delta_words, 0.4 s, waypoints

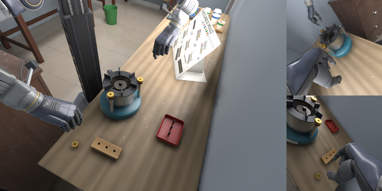R -199 487 261, 0 100 0, 100 0 1, 21, tips 15 22 124, 15 72 125, 6 43 74, -10 40 66, -21 39 59. L 123 453 635, 0 100 0, 68 0 74, 21, tips 15 -22 125, 15 -72 125, 7 -43 74, -10 -40 66, -21 -39 60. Base. Camera 649, 8 77 63, 100 -10 0

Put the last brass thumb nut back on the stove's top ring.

R left 11 down 47 near 13 ccw 17t500500500i500500500m500500500r500500500l500500500 L right 1 down 4 away 1 ccw 1t500500500i500500500m500500500r500500500l500500500 B500500500
